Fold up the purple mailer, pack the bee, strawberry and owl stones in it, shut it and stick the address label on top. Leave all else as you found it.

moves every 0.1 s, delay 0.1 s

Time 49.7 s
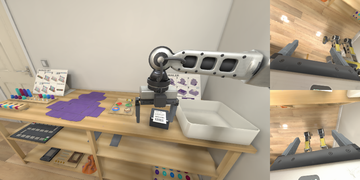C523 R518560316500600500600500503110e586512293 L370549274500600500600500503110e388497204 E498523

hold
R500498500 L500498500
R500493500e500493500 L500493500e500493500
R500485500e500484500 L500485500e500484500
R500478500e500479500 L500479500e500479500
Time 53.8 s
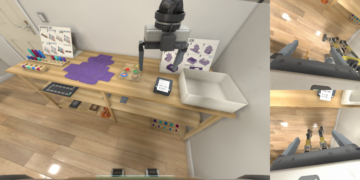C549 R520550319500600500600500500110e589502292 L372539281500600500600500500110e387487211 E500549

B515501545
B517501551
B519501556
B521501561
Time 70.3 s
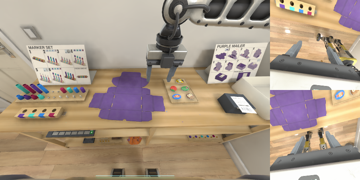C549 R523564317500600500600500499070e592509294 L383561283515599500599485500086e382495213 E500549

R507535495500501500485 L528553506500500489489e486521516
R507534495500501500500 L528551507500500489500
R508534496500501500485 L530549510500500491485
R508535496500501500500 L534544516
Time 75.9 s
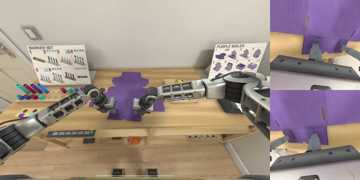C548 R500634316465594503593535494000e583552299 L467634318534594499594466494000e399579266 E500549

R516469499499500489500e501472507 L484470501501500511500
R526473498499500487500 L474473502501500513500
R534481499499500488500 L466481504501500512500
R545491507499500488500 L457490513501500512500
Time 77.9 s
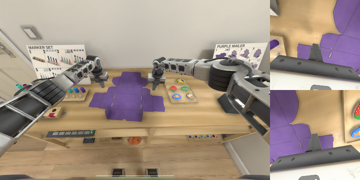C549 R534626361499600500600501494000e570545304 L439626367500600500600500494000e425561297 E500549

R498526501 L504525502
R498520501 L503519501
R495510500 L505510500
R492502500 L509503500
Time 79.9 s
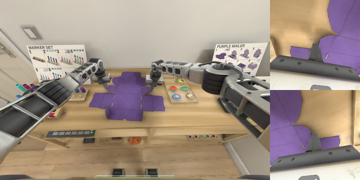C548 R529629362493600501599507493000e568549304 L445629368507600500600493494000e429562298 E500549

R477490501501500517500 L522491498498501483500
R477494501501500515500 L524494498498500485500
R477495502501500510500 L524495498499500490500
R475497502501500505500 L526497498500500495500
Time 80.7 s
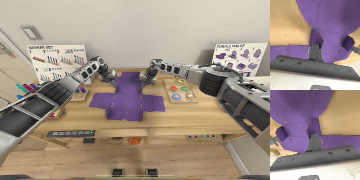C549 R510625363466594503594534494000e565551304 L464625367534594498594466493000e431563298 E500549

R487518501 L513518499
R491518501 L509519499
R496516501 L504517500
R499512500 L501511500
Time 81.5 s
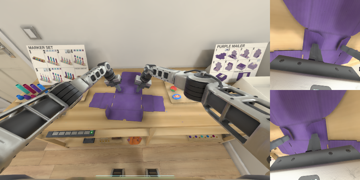C549 R504632363466594502594534493000e555556302 L470632366534594498594466493000e437564298 E500549

R526473498499500487500 L475472502501500512500
R534481496499500488510e522477504 L465481501500500512510
R543491490499500488506e531480500 L456490496500500512506
R548498481499500489516 L450498489501500511518
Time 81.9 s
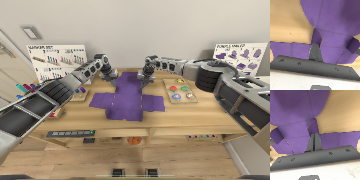C549 R514621363483598502598517493010e563546305 L460621367517598499598483493008e430562298 E500549

R545504472499500493500 L451504479501500507500e456507480
R540506465499500497530 L455507471500500503540
R536508461 L459509466500500501528
R532509461500500500513 L463509467500500499524
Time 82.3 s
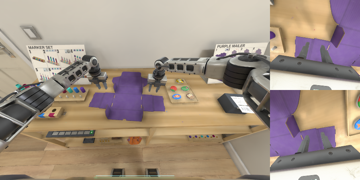C549 R531622354493600501600507493040e582540302 L442621360506600500600494493039e412564290 E500549

R524508468 L471508473
R516505478499500501500 L480505481
R508503489 L490503491
L496501497
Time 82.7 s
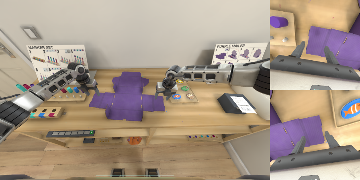C548 R544625338493600501599507493066e597539294 L427625347507600500600493493066e399567279 E500549

L500500500
R500500500
R500503500 L501503500
R498516501 L503516500
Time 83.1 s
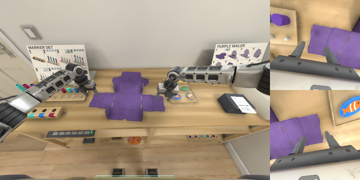C549 R545625337493600500599507493066e597539294 L426625346507600500600493493066e398567278 E500549

R496529502500499500500 L506529500
R496526501 L506527500
R497515501 L505516499
R495506501 L506506499500500500500
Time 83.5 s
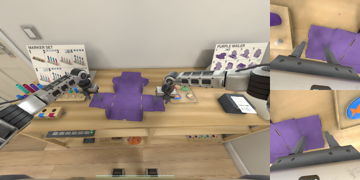C549 R544634338493600500600507493066e594544295 L428634346507600500600493493066e401570278 E500549

R492501501 L509502499
R491493500 L509494499
R495487500 L506488499
R501495500 L500495500
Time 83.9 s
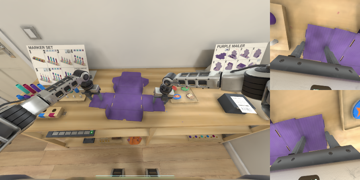C549 R542635338494600500600506493067e592545296 L430635345506600499600494493067e402570278 E500549

R504509500 L497509500
R501511500 L499511501
R496502501 L504503500
R494490501 L506490500
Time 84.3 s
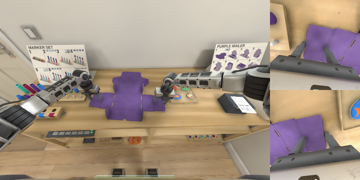C548 R543635338493600500600507493066e593545296 L429635346506600500600493493066e402571278 E500549

R495477501e502485502 L506478500
R492467500 L509467500
R489465500 L512465499
R486466501 L514466499
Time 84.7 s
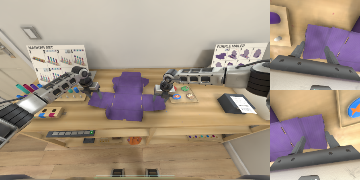C548 R541628338494600500600506493067e593541296 L431628345506600500600494493067e401569279 E500549

R482467501 L517467499e498490507
R478469498 L521468495
R474470494 L524470490
R470473488 L528474483
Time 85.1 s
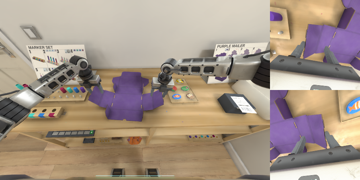C549 R534614338493600500600507493067e592534298 L438613344506600500600494493067e400564281 E500549

R466477483 L531478478500499499500
R464481480500499501500 L531483474
R464486478e480490508 L531487472499499500500
R464490479500499500500 L533491474e505497506
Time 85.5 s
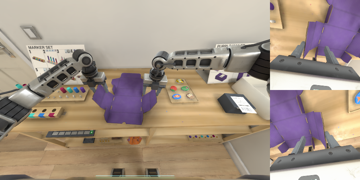C549 R522605333493600500600507494066e587530301 L449604337507600500600493494066e401565282 E500549

R468494481 L530494477e504495506
R490498485 L507498483e494496497
R516503488 L482503490
R534507493 L465507497
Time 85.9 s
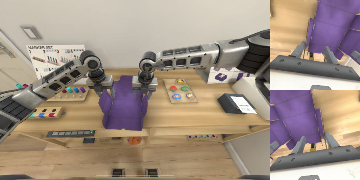C549 R509601323493600500600507495066e580527303 L460601326507600500600493495066e402564283 E500549

R540509497 L460509500
R537509498 L463509502500499500500
R528506498500502500503 L472506503500501500503
R510500495500513498500 L488500507501513502500
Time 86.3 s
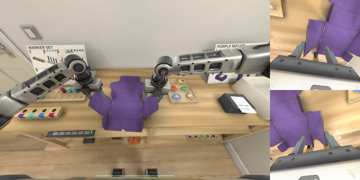C549 R524604321493600500600507495066e593528297 L445604325507600500600493495066e392562274 E500549

R494494491499525496500 L504496510501526504503
R484494488500532496500 L512496512501531504500
R481497486501533498500 L514497512501532503504
R479501483502533501500 L515500511501532502500
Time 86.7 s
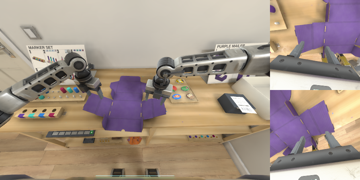C549 R524603318497600502593503465069e592527298 L444604329503600499594497465071e394561278 E500549

R477504481504533502500e485503508 L517503510501533502504
R476507480505533503500e481503509 L518506508501533501500
R476508480505533503500 L519507507501532500504
R477507480504533504500 L519508507500532500500
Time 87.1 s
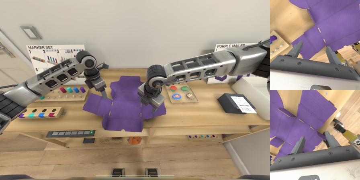C549 R515604310497600508566508425069e585528301 L451605333500600500566500425079e400560284 E500549

R477507480505533504500 L519510507500532500505
R477510480506532504500 L519513507500532500500
R477515479507531503500 L518518507500531500500
R482527481510526503500 L515531506500526500500
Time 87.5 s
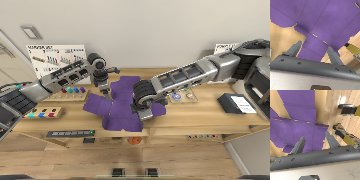C549 R505608301498598517524517404069e574534305 L459609336500600500525500403088e406561289 E500549

R487538483513518503500 L511542504500519500500
R493536488512510502500 L506539502501510500500
R497526493509503501500 L503528500501504499503
R500514497505500500500 L500515500
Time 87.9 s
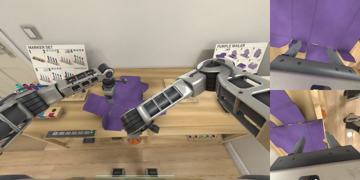C549 R499621294502594533496533406069e560547305 L464624338500600500495500400088e412565289 E500549

R501505499502500500500
L500500500
hold
hold
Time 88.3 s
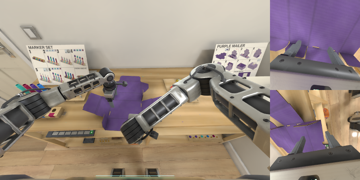C549 R499625294502593538495538408069e558550305 L465628338500600500495500400091e412567289 E500549

hold
R500510503504500500500 L500513499e502501500
R500521505507500499500 L500525498
R500523508507500499500 L500526498
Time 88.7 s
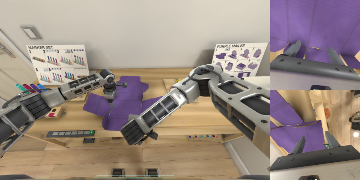C549 R499628294502591541496541409069e557551304 L464632338500600500495500400091e412567289 E500549

R501517511505500500500 L500520499
R501508509503500500500 L500514499
R501499507
R500492506499500500500 L500514499
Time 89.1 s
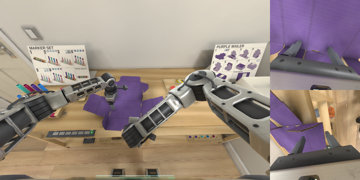C548 R499634298502588547496547412069e555555304 L464636338500600500495500400091e414569289 E500549

R500488506497501500500
R500486507496500500500
R500485509494500501500
R500484512492500501500
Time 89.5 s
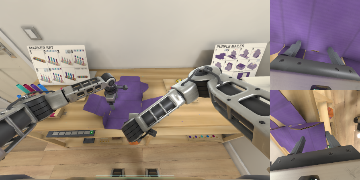C548 R499629300502590543496543410070e557552305 L464635338500600500495500400091e414569289 E500549

R500484515491500500500
R500486518491500501500
R500489520490501501500
R500493523489501501500
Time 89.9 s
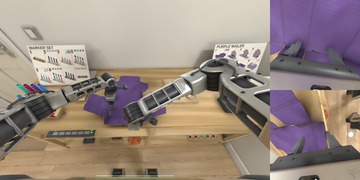C548 R500623304502596529496529404071e563545306 L464635339500600500496500400091e414569289 E500549

R500498525488501501500
R500505523488500501500
R501510521489500501500
R501515517490501501500
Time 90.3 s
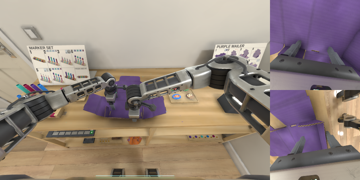C548 R499623312501599511495511401070e567543306 L464635339500600500496500400091e414569289 E500549

R501518514491501501500
R500523510
R500526507498500500500e494511498
R500527504
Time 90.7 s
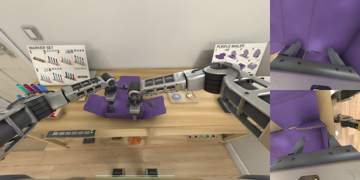C548 R500631316500600500495500400070e566548305 L464635339500600500496500400091e414569289 E500549

R500523504 L500512499
R500514502 L500500499
L500484499
L500461501
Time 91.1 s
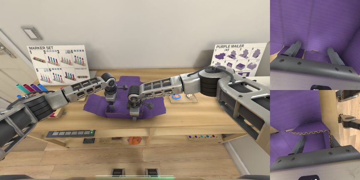C548 R500636317500600502494502400068e564551305 L464635338500600499495499400091e414569289 E500549

R501512500 L498448505
L493459521
L487478537
L488494538
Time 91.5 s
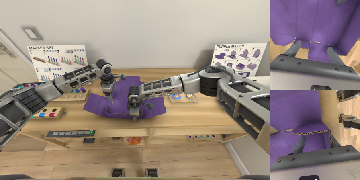C548 R500636317500600503494503400068e564551305 L463617343500600500495501400091e411562292 E500549

L490501530
L494503517
hold
hold
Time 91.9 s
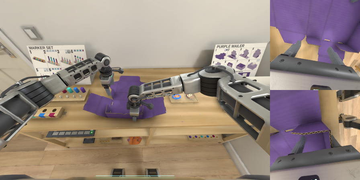C548 R500636317500600503494503400068e564551305 L459616353500600500495500400091e416559296 E500549

hold
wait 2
L500503502
L500504503
L500503503
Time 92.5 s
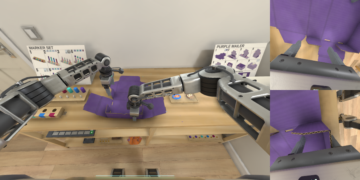C548 R500636317500600503494503400068e564551305 L459616353500600500495500400091e416559296 E500549

hold
hold
L499515501
L499528501500499500500
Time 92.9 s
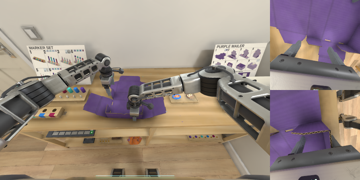C548 R500636317500600503494503400068e564551305 L459617354500600500495501400091e416559296 E500549

L499534500
L500531499
L500520496
L499507493
